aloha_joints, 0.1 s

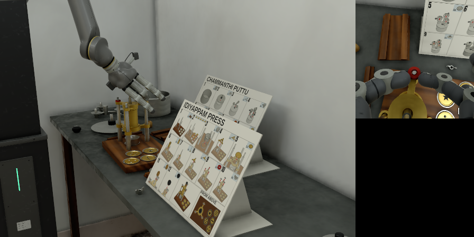R joints 93 29 -27 137 115 45 -70, -97 -499 985, 5 -67 -74, -100 -7 0, 11, tips 0 -19 158, 30 95 177, 0 15 160, -30 95 176. Torso joints 843. Base. Camera -1775 181 1437, 86 -42 -29, -45 -89 -3
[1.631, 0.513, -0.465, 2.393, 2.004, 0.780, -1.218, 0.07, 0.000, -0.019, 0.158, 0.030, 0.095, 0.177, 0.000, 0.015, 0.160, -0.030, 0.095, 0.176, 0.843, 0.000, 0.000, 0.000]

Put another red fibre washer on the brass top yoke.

[1.630, 0.531, -0.466, 2.391, 2.016, 0.796, -1.235, 0.00, 0.000, -0.015, 0.156, 0.030, 0.095, 0.177, 0.000, 0.009, 0.158, -0.030, 0.095, 0.176, 0.843, 0.000, 0.000, 0.000]
